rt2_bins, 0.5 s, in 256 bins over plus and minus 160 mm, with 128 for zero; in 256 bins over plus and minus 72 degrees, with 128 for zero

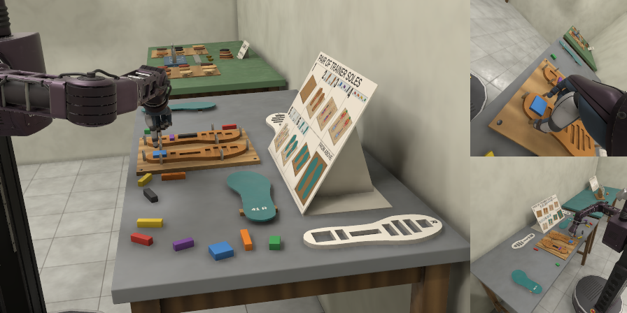R 362 125 75, 1 0 -100, -28 96 0, 32, tips 13 9 105, 13 70 105, 6 36 62, -8 33 55, -18 33 50. Base. Camera 825 -1136 502, -19 92 -34, 98 18 -5

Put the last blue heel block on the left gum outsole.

0 184 35 139 128 129 93 154 128 128 128 128 128 128 128 128 128 128 128 128 128 128 128 128 128 128
